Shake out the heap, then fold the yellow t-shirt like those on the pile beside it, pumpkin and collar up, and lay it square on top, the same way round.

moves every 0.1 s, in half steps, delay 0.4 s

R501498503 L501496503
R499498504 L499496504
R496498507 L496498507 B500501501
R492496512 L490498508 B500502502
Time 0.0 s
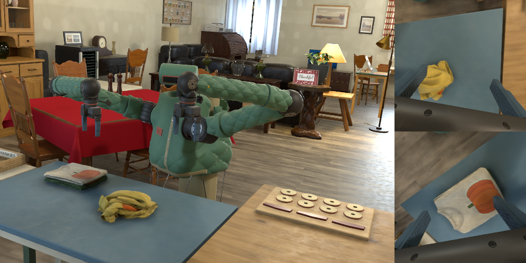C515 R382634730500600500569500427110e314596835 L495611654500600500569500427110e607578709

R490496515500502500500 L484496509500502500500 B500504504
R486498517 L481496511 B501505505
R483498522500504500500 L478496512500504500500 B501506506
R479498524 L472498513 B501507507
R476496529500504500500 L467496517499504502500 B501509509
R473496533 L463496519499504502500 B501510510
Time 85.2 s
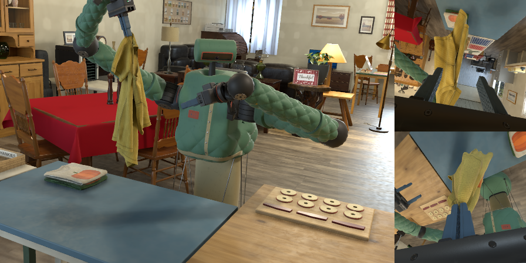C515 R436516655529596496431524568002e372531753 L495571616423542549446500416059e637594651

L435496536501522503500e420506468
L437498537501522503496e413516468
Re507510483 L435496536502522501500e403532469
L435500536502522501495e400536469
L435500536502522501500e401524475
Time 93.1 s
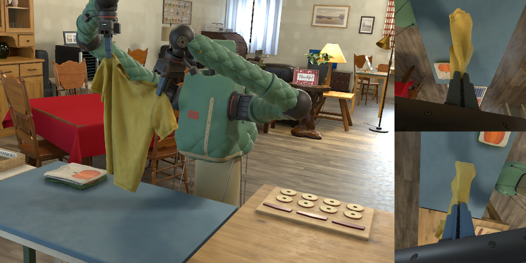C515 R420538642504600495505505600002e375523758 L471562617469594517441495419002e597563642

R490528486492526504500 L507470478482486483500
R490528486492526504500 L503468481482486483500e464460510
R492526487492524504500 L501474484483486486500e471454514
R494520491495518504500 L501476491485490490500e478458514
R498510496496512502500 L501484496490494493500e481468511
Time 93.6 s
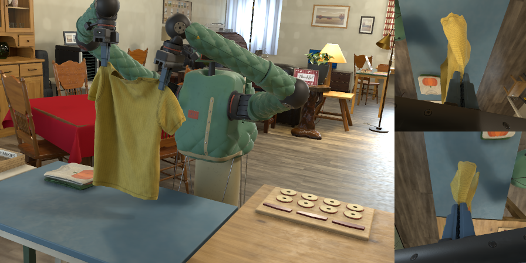C515 R417546638498599488528512595002e374524759 L474556610481598497450488414002e593553645

R498502499 L501490498
hold
hold
hold
L499496504498500499500
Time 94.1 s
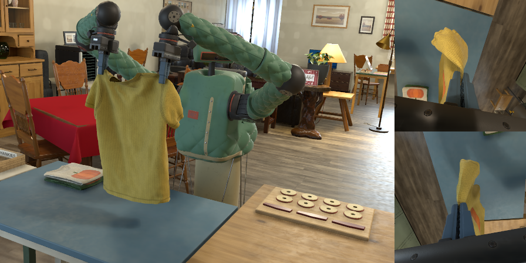C515 R416551634492598484542517589002e374524758 L474551606492599485457483411002e591543649

hold
R501496506
R502496504
hold
R501496503
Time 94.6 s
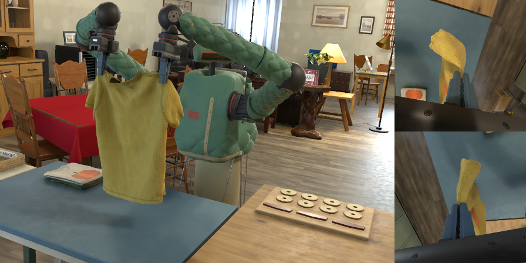C515 R416551634492598484542517589002e374525758 L474551606493598484457483412002e591543649

hold
hold
hold
hold
hold
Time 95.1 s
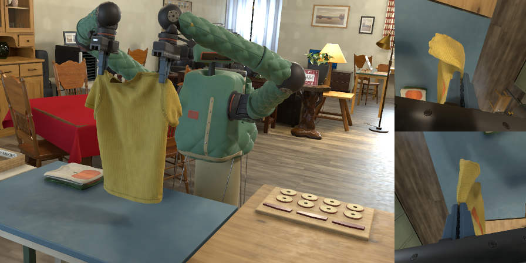C515 R416551634492598484542517589002e374525758 L474551606493598484457483412002e591543649

hold
hold
hold
R497478505501492503500e510500485 L503478502499518497500
R495450511501484503500e516492487 L509450504496534495500
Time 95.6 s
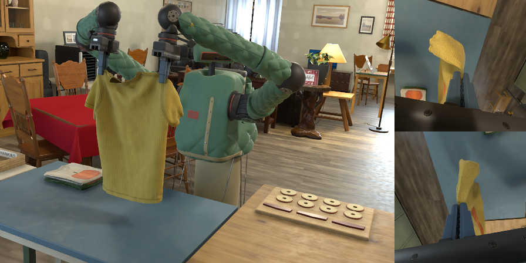C515 R416551634492598484542517589002e374525758 L474551606493598484457483412002e591543649

R509398533501486503500e526472498 L518398527498528496500
R518380545e532464502 L520380542
R496478492e517504471 L494478494
R467596437e499556437 L469596438
R480550465e500530464 L483550464
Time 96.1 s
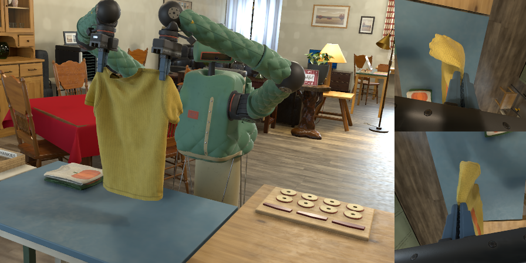C515 R415545635492599485536517592002e376521760 L475545606492598484444483419002e590539651

R516428534e513472516 L514428536
R515452532e507488504 L512450532
R490560486497500501500e496544456 L489558483
R492530494e501532462 L496530492
R513426535e517476504 L514428536
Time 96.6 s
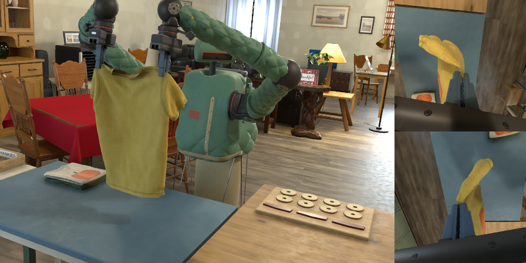C515 R413543632492599486535516592002e378519759 L474543602493599486442484420002e588537652

R506468513e510494492 L503470514
R477594456e494554448 L477592456
R472622445 L473620446
R492558483 L491558484
R510498521 L510498521497500501500
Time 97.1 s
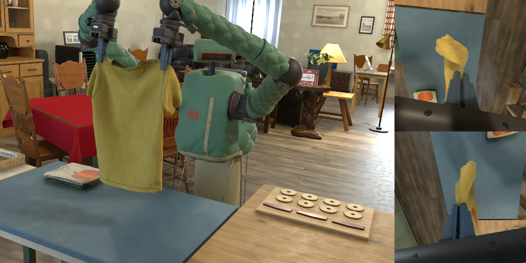C515 R416534637492598484535518592002e378518760 L476534608492598485442483420002e589536652

R512480532
hold
hold
hold
hold
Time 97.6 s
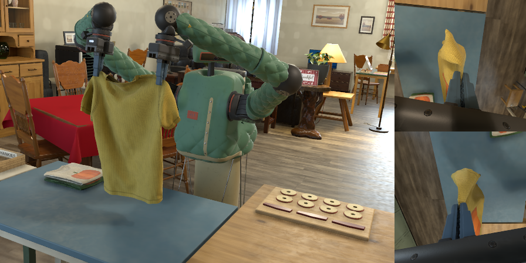C515 R413551631492598484535517592002e374524758 L473551602493598484442483420002e590543649

hold
hold
R504488512 L504488512
L503488514
R501494506
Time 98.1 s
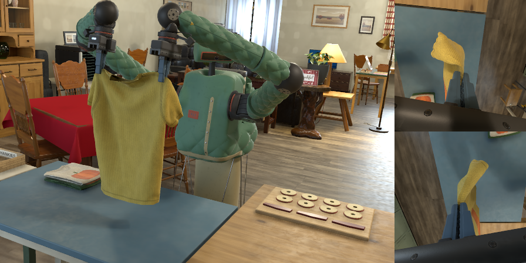C515 R413551632492599485535517592002e374525757 L474551602493598484442483420002e589544649

hold
hold
hold
hold
hold
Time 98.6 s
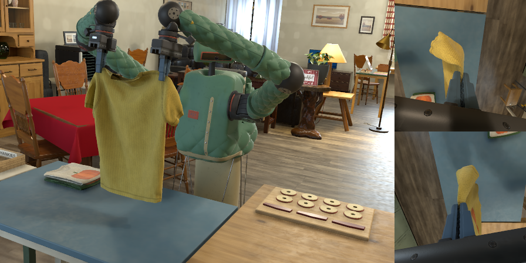C515 R414549633492598484535518592002e374524758 L474549604492598484442482420002e590543649

hold
hold
hold
hold
hold
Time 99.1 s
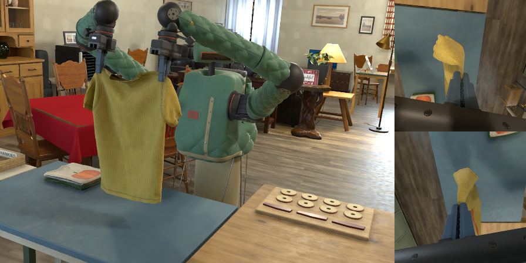C515 R414549633492598484535517592002e374524758 L474549604492598484442483420002e590543649

hold
hold
hold
hold
hold
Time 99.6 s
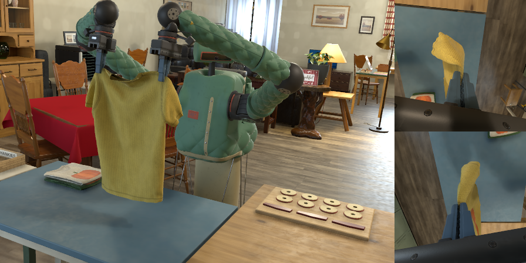C515 R414550633492598484535517592002e374524758 L474550603493598484442483420002e590543649

hold
hold
hold
hold
hold
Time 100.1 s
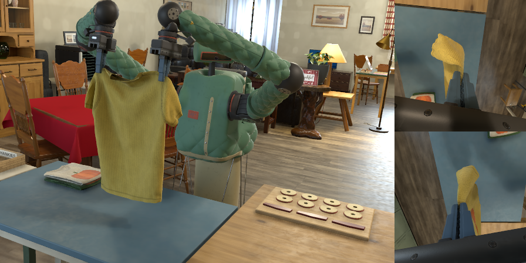C515 R414549633492598484535517592002e374524758 L474549604492598484442483420002e590543649

hold
hold
hold
hold
hold
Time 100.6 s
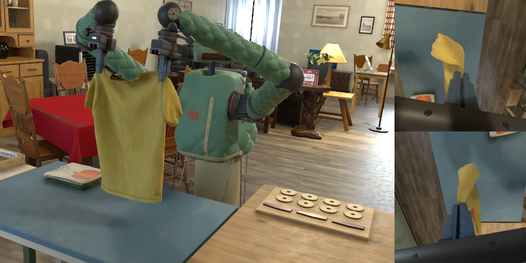C515 R414549633492598484535517592002e374524758 L474549604493598484442483420002e590543649

hold
hold
hold
hold
hold
hold
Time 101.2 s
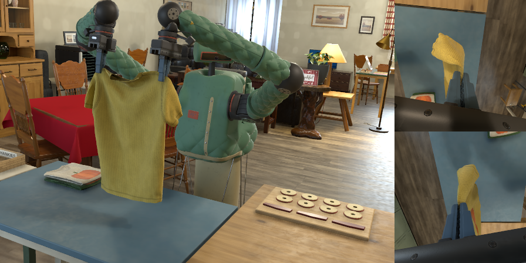C515 R414549633492598484535517592002e374524758 L474549604493598484442483420002e590543649

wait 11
R497498493 L496496495500502500500
R491498482499498502500 L491498482497504501500
R481502463496496502500 L481502463496508499500e460506492
R474506449496496502500 L474506449496510499500e450506493
R468510440495496504500 L468508440493512500500
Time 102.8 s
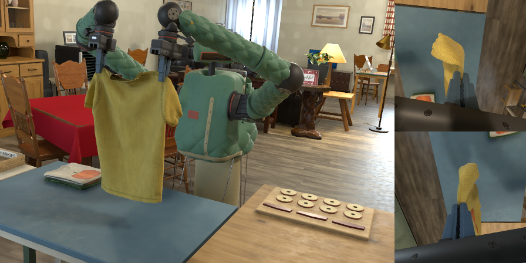C515 R414549633492598484535517592002e375525757 L474549603492598484442483420002e589543649

R470514441495496504500e528524447 L470514441492514502500
R470516444492494504500e524524449 L470518444493514500500
R475516447492494504500e524528449 L473518446493514500500
R476522450495494504500e526532447 L475520452491514499500
R473526451495496504500 L475524452490512501500
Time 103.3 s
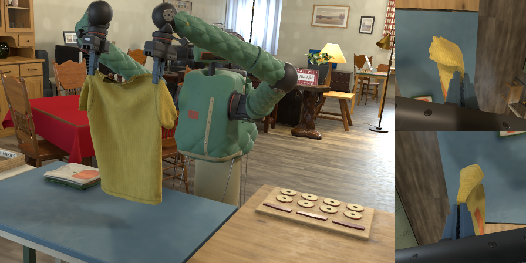C515 R408552621491598482531520593002e379528749 L468551591491598481436480426002e581544648

R474530449492498504500 L476532450491508503500
R476536450489498505500 L476536450491504503500
R476544453489498505500 L476544453491502503500e459530489
R479548462489500505500 L478548461489500505500
R487550479491500503500e501534474 L488548478489500505500
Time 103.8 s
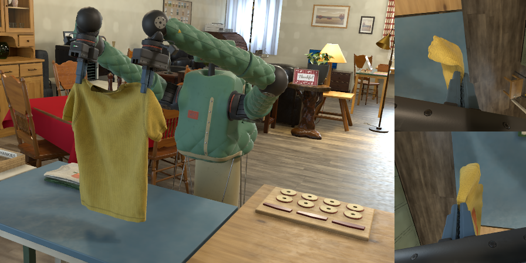C515 R401558606489597477526525593002e382533740 L461558577489597477428476435002e573548646

R498546499493500503500 L498546499
R510542521 L510542521
R518542538 L517540540499500502500
R522540553e473518516 L523540552
R525542560e472516520 L526542558e536526493
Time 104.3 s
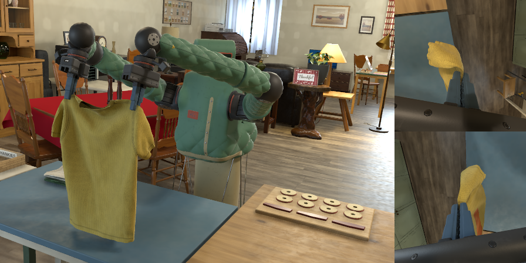C515 R396571596486594470525533591002e381538738 L456571567486594469428469438002e572554643

R527542561e472516520 L527542561e535524494
R524542557e476520515 L524540557e532526495
R525542553500500500500e477520513 L522544553e528528494
R523544549e479520510 L523544549
R519542547e480522508 L522542546500500500500
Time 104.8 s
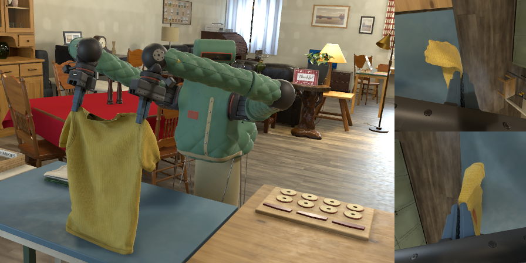C515 R401582607485594469525534591002e371540747 L462582578485594468428467438002e586559642

R521544548498500499500e482520509 L521544548
R521544548 L521544548499500502500
R519544547 L519544547
R519546547499500502500 L522546546
R521544545 L521544545498502499500
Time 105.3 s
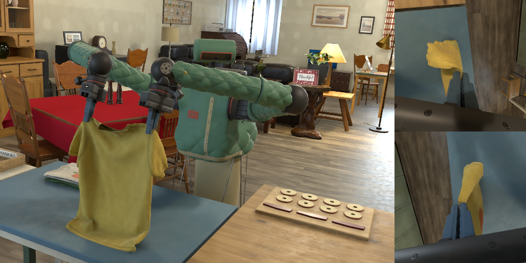C515 R408594619485594469525534591002e365542754 L468594590485594468428467438002e597564642

R522544546e488516504 L521544545
R521544548498500499500e488516507 L519544547499500502500
R520546549e487518506 L521546548e521522502
R519544547499500502500e488520504 L521542548
R521542545e490518501 L521540548497500501500
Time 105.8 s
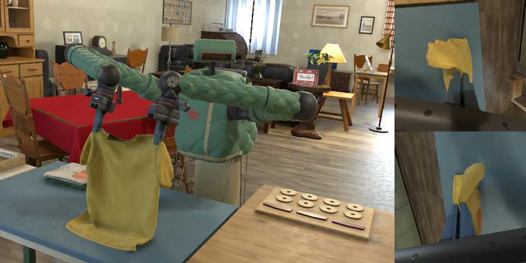C515 R413606630484593467524536590002e360544760 L473606601484593467428466439002e606570643

R521544548497500501500e489520502 L521544548
R521544548497500501500 L521542548497500501500
R522542550497498501500 L521542548497500501500
R521542548497498501500 L521542548496500502500
R521540548496500502500 L521540548
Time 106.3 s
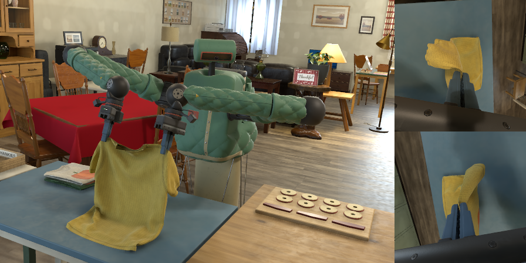C515 R418619642483593466524537590002e356547764 L479618613483592465429464439002e614574644

R521540548e495516497 L521540548497502501500
R521538545496500502500e497512498 L521538545497502501500
R514526533 L514526533497500501500
R509516523 L509516523
R504506512 L504506512
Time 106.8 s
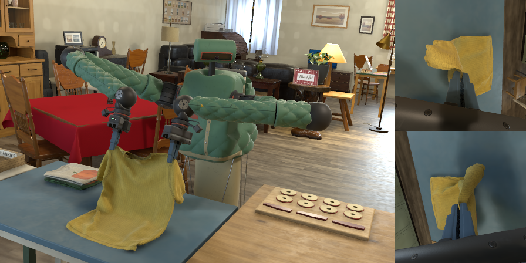C515 R424630654482591463523540589002e353550767 L484630624482591463430462440002e621580645

L501500506
hold
hold
hold
hold
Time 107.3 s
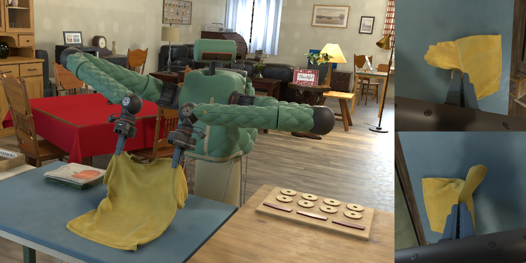C515 R427636660482591462523541588002e352551768 L487636630482591462429461441002e623582646

R497500501 L497498501
R498502499 L497500498
hold
hold
hold
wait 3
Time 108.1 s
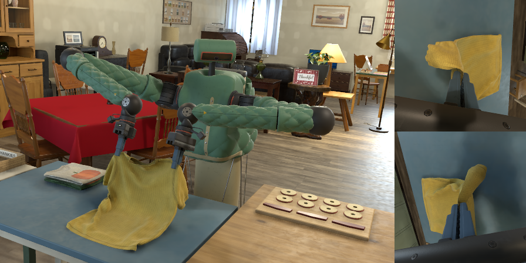C515 R427636659482591462523541588002e352551767 L487636630482591462429461441002e623582646

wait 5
R508496498 L511498498499500502500
R520496492497500501500 L523502491
R540498483 L543508483499500502500e536508514
R552498477 L554514476497500501500
R554496476497500501500e537496441 L557520476496500502500
R548496479496500502500 L547528481
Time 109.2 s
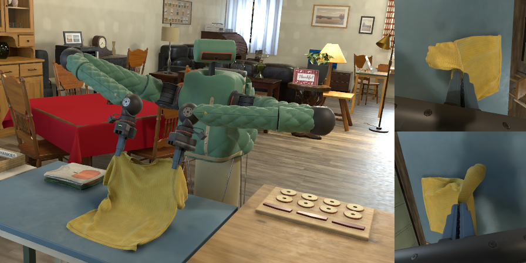C515 R428636658482591462523542588002e353551766 L489636629481590462430460441002e625583647

R536496486 L532532488497500501500
R524500492497500501500 L515536496497500501500
R515504503 L503542507
R509512516497500501500 L498550518
R508520524 L497554527
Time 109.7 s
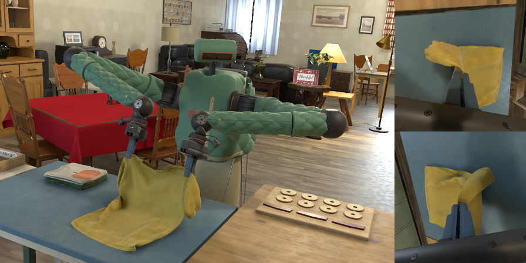C515 R441636652480590460523544587002e361549754 L501643623480590460430459442002e637586652

R506524531497500501500 L496552528499500502500
R499524533497500501500 L489544531497496505500
R490520537496500502500e489512509 L482538534496494507500e476520486
R480516537e484512516 L473532537496492507500
R473514537496500502500e480512523 L469528539496492507500
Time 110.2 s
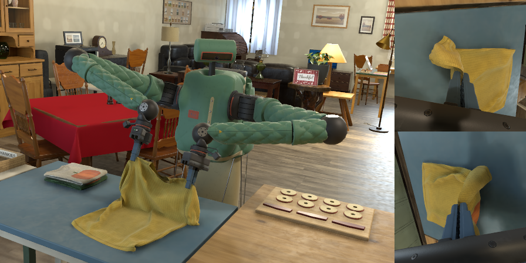C515 R444640655480589459522545586002e361551753 L501656626480589459431458442002e637593651

R464512539 L461524544496492507500
R462508535497500501500 L461518544496492507500
R467504528497500501500 L467510535496494507500
R475502519 L479506524497496505500
R491498511499500502500 L489500512499498502500
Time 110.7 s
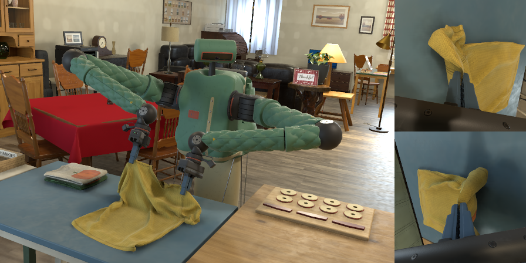C515 R438645664479587456522548585002e356553760 L495665635478586455437452439002e630597648

hold
hold
hold
L501496503
hold
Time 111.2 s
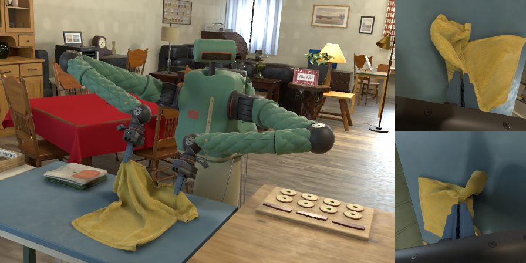C515 R434646668478587455521549584002e352554765 L490667641477585452441449438002e625600645

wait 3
R495504504497502501500 L499498502499498502500
R494512506496502499500 L499500504498496503500
R492526509491504499500 L497500508498494506500
R491536511488506499500e493532493 L499502509497492508500
R492542512486508500500 L501502510497490508500
R498542511486508500500 L502504511496490509500
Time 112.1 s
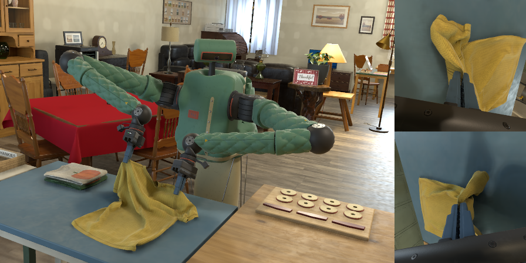C515 R433648669478586454522550584002e352555765 L490667641476584452442448437002e625600645

R505542511490506501500 L504502512497492508500
R511540509 L506504513497494505500
R521538509 L510504514498496503500
R528536509e517524461 L513506513
R535534509 L518504512
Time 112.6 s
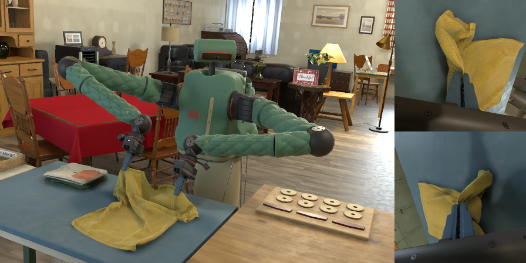C515 R432658670475581447527558577002e350564764 L490669643474581448451443435002e625603646

R539530507 L518502512
R533522505 L515502510
R522512503 L510500507
R509504504 L504498505
R502500504
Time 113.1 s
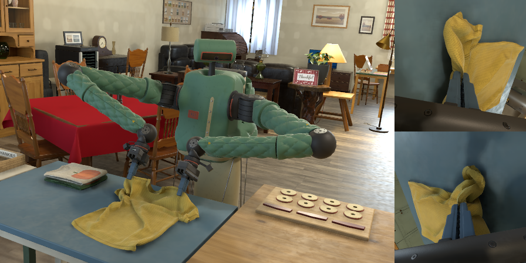C515 R439668672474581447527559576002e353569755 L494670646474581447453441434002e629605647

hold
hold
L501498503
hold
B496500500
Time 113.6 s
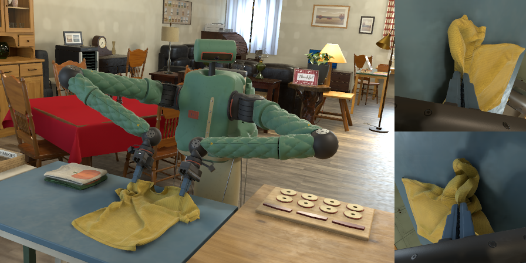C515 R442670672475581447527559576002e355571752 L495671646474581447452442434002e630605647

B484500500
B468500500
B455500500
B451500499
B454500499
B466500500
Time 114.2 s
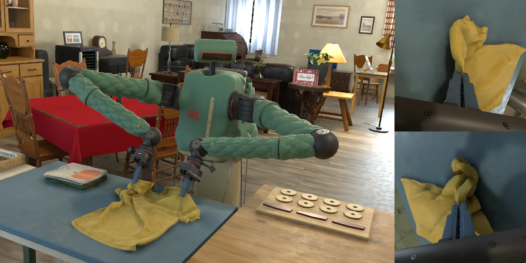C515 R444671675475581447527558577002e357571757 L497672649474581447452442434002e633605654

B484500501
hold
hold
hold
hold
